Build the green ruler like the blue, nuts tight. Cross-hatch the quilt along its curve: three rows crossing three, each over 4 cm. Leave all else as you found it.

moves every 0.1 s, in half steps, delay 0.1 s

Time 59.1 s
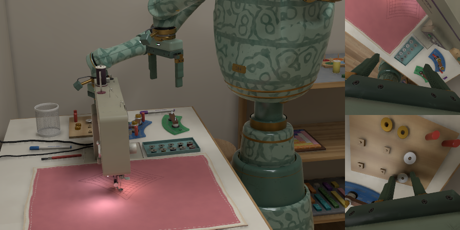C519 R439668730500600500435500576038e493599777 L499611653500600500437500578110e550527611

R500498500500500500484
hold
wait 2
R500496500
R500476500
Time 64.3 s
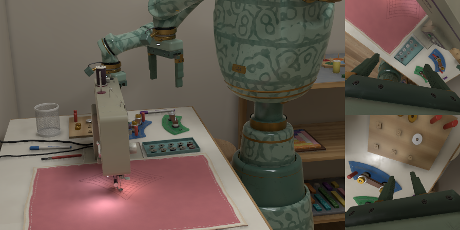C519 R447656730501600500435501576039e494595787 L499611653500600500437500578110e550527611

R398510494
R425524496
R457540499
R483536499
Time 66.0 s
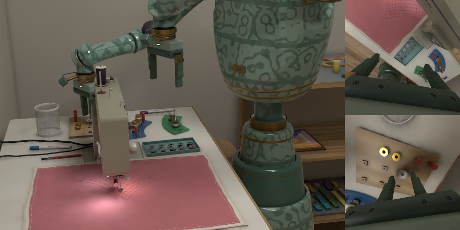C519 R427664728500600500435500576039e485597770 L499611653500600500437500578110e550527611

R500518500
R500520500
R500516500
R500508500
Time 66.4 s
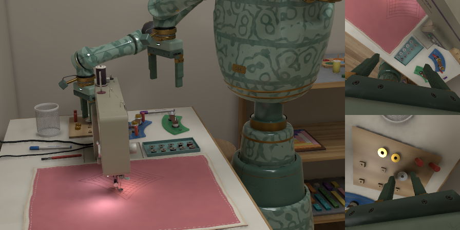C519 R427667728500600500435500576039e486597768 L499611653500600500437500578110e550527611

hold
R502500501
R502500501500500500483
hold
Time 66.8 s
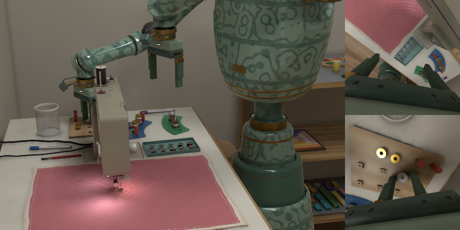C519 R427668728500600500435500576039e486597768 L499611653500600500437500578110e550527611

hold
hold
R500494500
R500478500
R503458499
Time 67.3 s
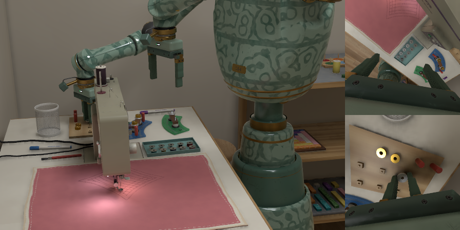C519 R427668728500600500435500576025e486597768 L499611653500600500437500578110e550527611

R519440497
R539436495
R567454490
R591478485
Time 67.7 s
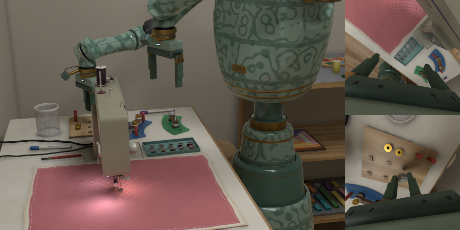C519 R431657728499600500435499576025e486595774 L499611653501600500437500578110e550527611

R604492481e537510540
R608496481e538510534
R607496483e535508530
R605498484
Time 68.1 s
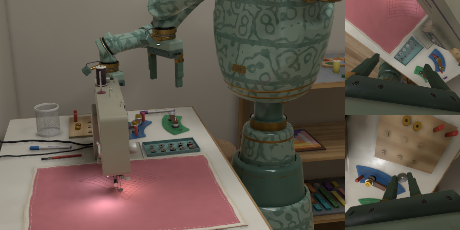C519 R451654724499600500435500576025e493596783 L499611653501600500437500578110e550527611

R606502482
R608502481
R607504483
R607506483e540522502
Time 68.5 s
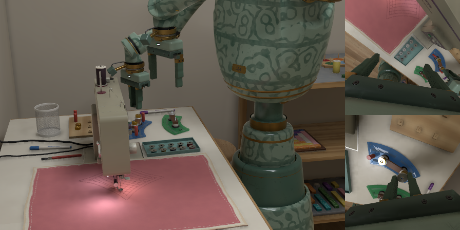C519 R473653721500600500435500576025e500598788 L499611653501600500437500578110e550527611

R606506482e545526497
R603508483e544526493
R589512486
R566514489
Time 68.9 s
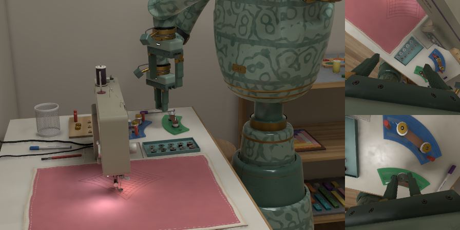C519 R496655717500600500435500576025e509603788 L499611653501600500437500578110e550527611

R537516494
R513514499
R503510499
hold
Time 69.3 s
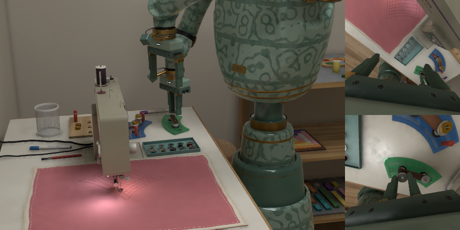C519 R505658716500600500435500576025e514605788 L499611653500600500437500578110e550527611

R500500500
hold
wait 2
R500506500
R500512500
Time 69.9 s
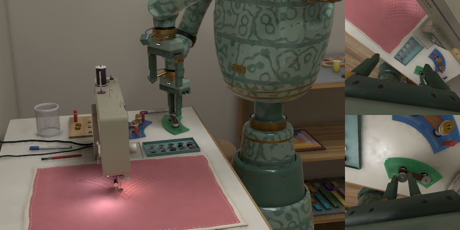C519 R505659715500600500435501576025e514605788 L499611653500600500437500578110e550527611

R500512500
R500510500
R500514500
R502518501
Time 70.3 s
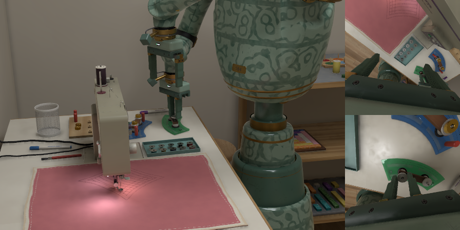C519 R505661715500600500435500576025e515606787 L499611653500600500437500578110e550527611

R500516500
R500506500500500500511
hold
hold
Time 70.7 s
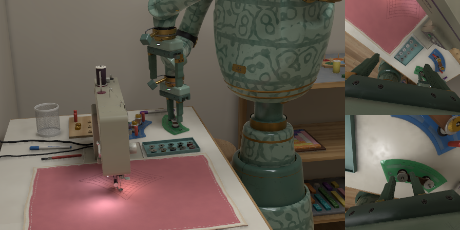C519 R505664715501600500435500576036e515606787 L499611653500600500437500578110e550527611

R500500500
R500496500
R500478500
R489460500500498500500
R455462498500486500500
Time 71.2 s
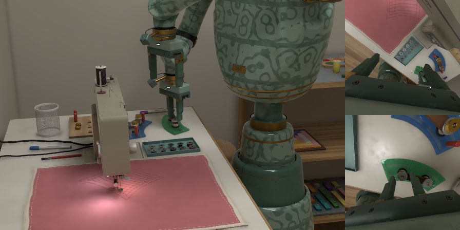C519 R504661715500600500435500576036e515606787 L499611653500600500437500578110e550527611

R418476498500474500500
R395486497500470500500
R390490497500468500496e448482484
R390492497500468500500e455484479
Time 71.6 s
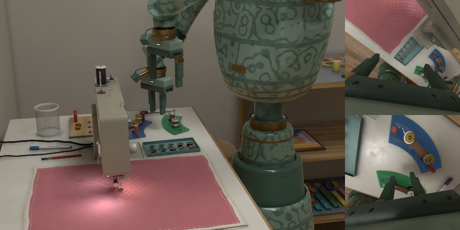C519 R487656715500600500422500563036e504602786 L499611653500600500437500578110e550527611

R390494497500468500500e456486475
R390496497500468500500e458488471
R389496496500466500500e460490466
R390498497499468502500
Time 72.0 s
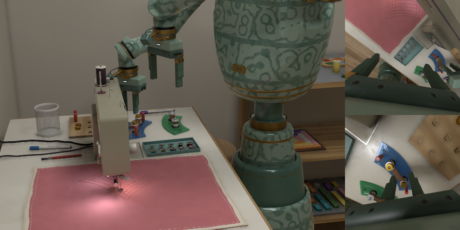C519 R463655714501600500409501543032e495599780 L499611653500600500437500578110e550527611

R392500498499468502500
R392504498499468502500
R392504498499468502500
R391506495499466502500
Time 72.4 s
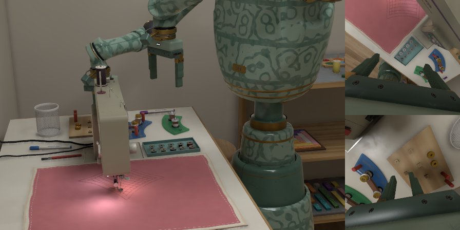C519 R439656713501600500402501520032e486597771 L499611653500600500437500578110e550527611

R399510496499468502500
R429526498499478502500
R457538499501488503500
R482534501501494503500
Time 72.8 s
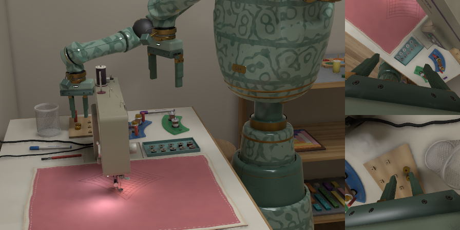C519 R421660713501600500400501501032e478593756 L499611653500600500437500578110e550527611

R496520500
R502510501
R503504499
R502502501
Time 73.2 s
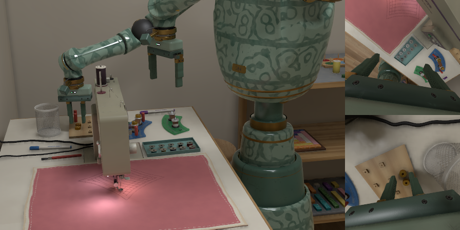C519 R419664713500600500400500499032e478592752 L499611653500600500437500578110e550527611

hold
hold
hold
R500502500500494500500
R500506500500486500500
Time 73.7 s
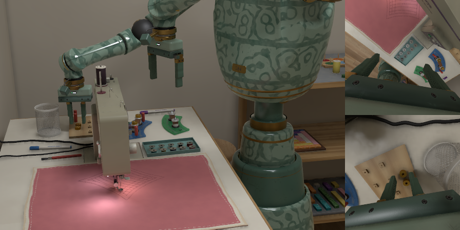C519 R419664713500600500400500499032e478593752 L499611653500600500437500578110e550527611

R498510499500478500500
R498512499500476500500
R500516500500484500500
R502518501500494500483
